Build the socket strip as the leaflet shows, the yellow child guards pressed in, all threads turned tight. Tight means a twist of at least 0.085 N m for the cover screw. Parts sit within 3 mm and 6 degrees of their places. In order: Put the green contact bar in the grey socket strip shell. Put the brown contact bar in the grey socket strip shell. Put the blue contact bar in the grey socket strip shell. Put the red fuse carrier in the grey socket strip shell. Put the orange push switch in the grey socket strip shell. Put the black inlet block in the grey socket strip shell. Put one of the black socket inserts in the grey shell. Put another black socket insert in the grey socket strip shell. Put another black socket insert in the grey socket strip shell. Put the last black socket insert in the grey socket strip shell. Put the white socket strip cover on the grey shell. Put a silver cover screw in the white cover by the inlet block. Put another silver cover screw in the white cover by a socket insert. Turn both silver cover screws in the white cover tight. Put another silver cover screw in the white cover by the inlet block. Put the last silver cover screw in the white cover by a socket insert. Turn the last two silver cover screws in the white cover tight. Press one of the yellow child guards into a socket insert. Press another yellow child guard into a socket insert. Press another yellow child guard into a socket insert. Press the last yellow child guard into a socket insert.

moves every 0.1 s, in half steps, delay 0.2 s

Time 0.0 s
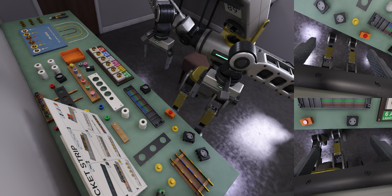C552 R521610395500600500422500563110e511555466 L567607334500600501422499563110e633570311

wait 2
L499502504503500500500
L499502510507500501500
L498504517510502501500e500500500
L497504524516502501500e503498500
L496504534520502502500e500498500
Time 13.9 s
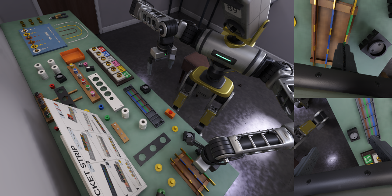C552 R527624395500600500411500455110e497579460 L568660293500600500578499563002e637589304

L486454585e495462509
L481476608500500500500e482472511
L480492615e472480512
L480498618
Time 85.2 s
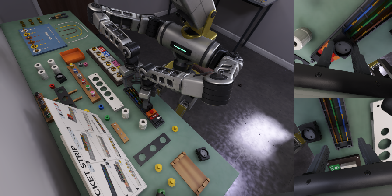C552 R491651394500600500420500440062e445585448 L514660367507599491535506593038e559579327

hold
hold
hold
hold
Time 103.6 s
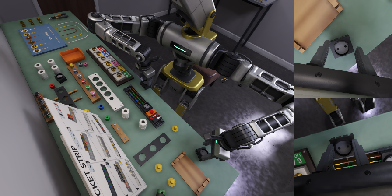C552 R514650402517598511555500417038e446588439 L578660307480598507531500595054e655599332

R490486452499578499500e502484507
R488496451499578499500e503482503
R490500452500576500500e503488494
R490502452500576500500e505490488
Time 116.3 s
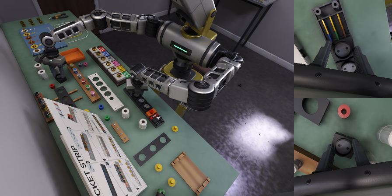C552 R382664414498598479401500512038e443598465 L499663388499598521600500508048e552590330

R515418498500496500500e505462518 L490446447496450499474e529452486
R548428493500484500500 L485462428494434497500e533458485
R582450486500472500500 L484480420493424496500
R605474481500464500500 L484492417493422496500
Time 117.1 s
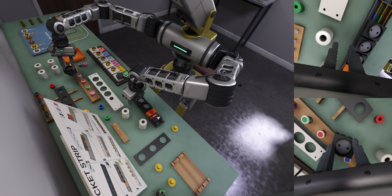C552 R411645409503598480402499479038e447592482 L494652360490599507555499583022e562578326

R622502477499458499500 L489502418498422493500e501496501
R622502477500458497500 L489500418498422493500
R622500480501458499500 L487502420498422493500
R622502480501458499500e495488485 L487508420500422492500
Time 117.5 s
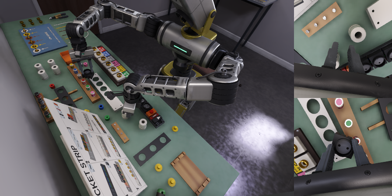C552 R437644405510598482413499450038e449592485 L491652342493600501499499600022e562577326

R621502479500458497500 L489514424501424493500
R621500479500458497500 L489528435503436494500
R622500480501458499500 L491540451503452497500e482530505
R618504479500458500500 L496542472501472499500e486524503
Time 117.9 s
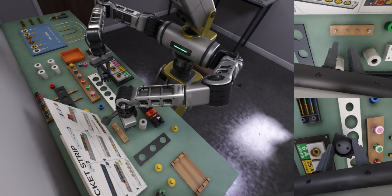C552 R463645400515598486433500426038e447590480 L488655326499600500447500585022e558582327

R611508480499460499500 L498536490
R593514485500468497500 L499522499
R570522489500476497500
R545534493499484499500 L500500500
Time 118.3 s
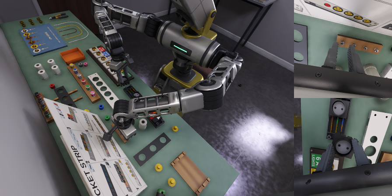C552 R486646397518598492457500410038e444587466 L488663322500600501437500578022e556586327

R528542496500490500500e496506472
R513542498e497510483
R504536498e497512492
R500522500e500508494
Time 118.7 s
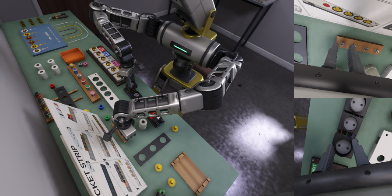C552 R493654395519598493464500407038e444589459 L488663322500600500437500578022e556586327

hold
hold
hold
R499502499501500501500
R500506497509500505500
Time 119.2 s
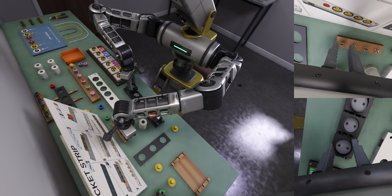C552 R493657395519598493464500407038e443590458 L488663322500600500437500578022e557586327

R500510497512498508500
R500510497509498505500
R500510500
R499510501
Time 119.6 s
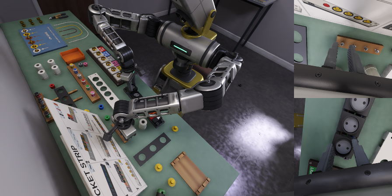C552 R493659395516599499465504406038e444589453 L488663322500600500437500578022e557586327

R500510500
R500510500
R500510500
R501506499
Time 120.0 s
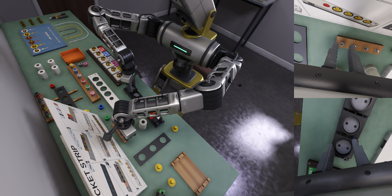C552 R493661395515599499465505406038e443590452 L488663322500600500437500578022e557586327

R503502497
R501502499493500496500
R497504503487500491500
R497504503488500492500
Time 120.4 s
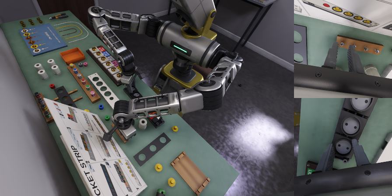C552 R493662395516599499465505406038e443591453 L488663322500600500437500578022e557586327

R497504503
R499506501
R499510501
R500508500
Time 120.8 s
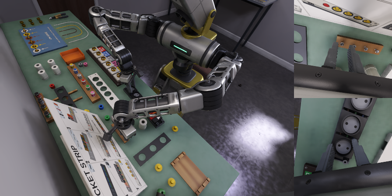C552 R493663395520598493465500406038e443593458 L488663322500600500437500578022e557586327

hold
R500500500
hold
hold
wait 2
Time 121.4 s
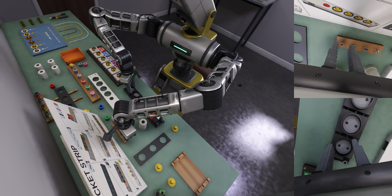C552 R493664395520598493465500406038e443593458 L488663322500600500437500578022e557586327

hold
R501500499
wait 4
R500500500499500499510
hold
R500500500500500500500
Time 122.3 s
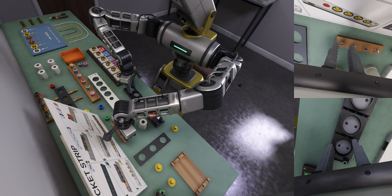C552 R493664395520598493465500406046e443593458 L488663322500600500437500578022e557586327

hold
R500490500
R500472500
R486456503501506501500
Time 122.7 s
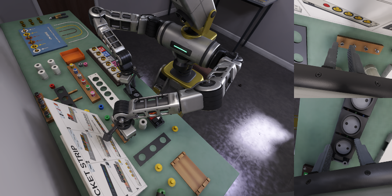C552 R493663395520598493465500406048e443593458 L488663322500600500437500578022e557586327

R459448506503514506500
R428456510503524508518
R401472512506534511500
R387488515508538512500
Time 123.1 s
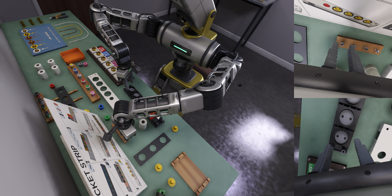C552 R485654396516598492456500410053e444590465 L488663322500600500437500578022e557586327

R383500517509540514500e507498537
R389508517510538512500
R403514513510534510500
R424526511509526508500
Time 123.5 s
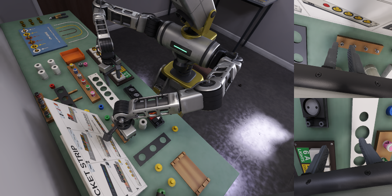C552 R460653400505600496432500427066e445590473 L488663322500600500437500578022e557586327

R446540508504518507500
R469544504502510504500
R487540502501504501500
R497528500
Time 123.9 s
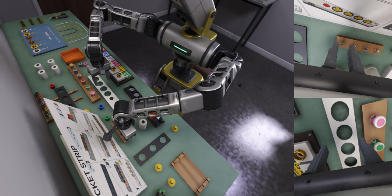C552 R448660402501600499422500437066e445592473 L488663322500600500437500578022e557586327

hold
hold
hold
hold
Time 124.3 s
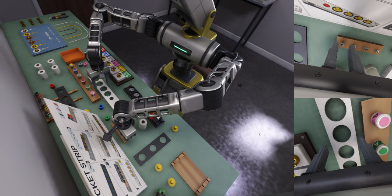C552 R448664402501600500422501438066e445593473 L488663322500600500437500578022e557586327

R500516497
R501532496
R501536499
R501532499e498502490
R500520500
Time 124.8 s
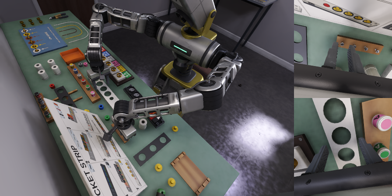C552 R448668401501600500422501437066e444595471 L488663322500600500437500578022e557586327

hold
hold
R500500500500500500460
R500500500500500500460
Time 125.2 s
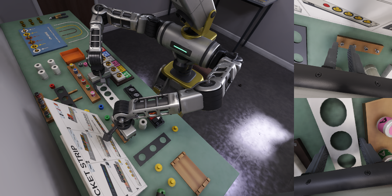C552 R448671401501600500422500437066e444595470 L488663322500600500437500578022e557586327

R500500500500500500460
R500500500500500500490
R500500500500500500490
R500500500500500500490
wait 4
R500480500
R500456500
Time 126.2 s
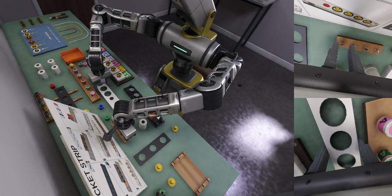C552 R448671401501600500422500437059e444595470 L488663322500600500437500578022e557586327

R504430498
R513418495
R542428484
R573450472
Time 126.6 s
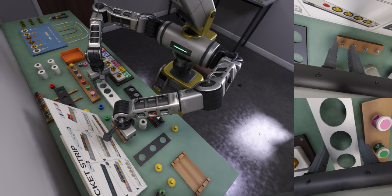C552 R448660401500600500422500437059e445591472 L488663322500600500437500578022e557586327

R595472463501502501500e495472444
R607488458500502500500e496474428
R612498459e500478418
R612500459499502499500e505482409
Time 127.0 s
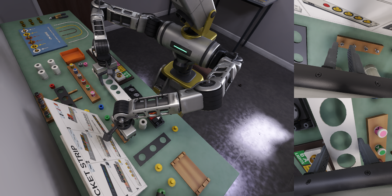C552 R465651395500600500421500438059e444586461 L488663322500600500437500578022e557586327

R610502458e513484400
R606504459e520486399
R592510466e524494410
R573518472e523502426
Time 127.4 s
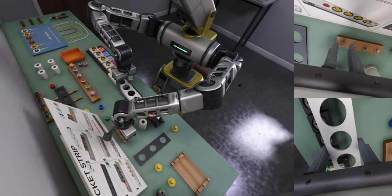C552 R489651386499600500421499439059e447582440 L488663322500600500437500578022e556586327

R552530480500502497500e518510446
R534538487
R517540494
R506534497
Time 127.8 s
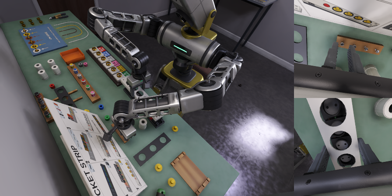C552 R503656380500600500420500440059e451584427 L488663322500600500437500578022e556586327

R501520499
hold
R499500501
hold
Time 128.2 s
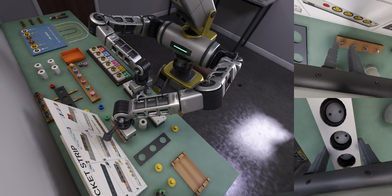C552 R504662380501600500420500440059e451587425 L488663322500600500437500578022e557586327

hold
hold
R499500499503500497500
R497502497505500491500
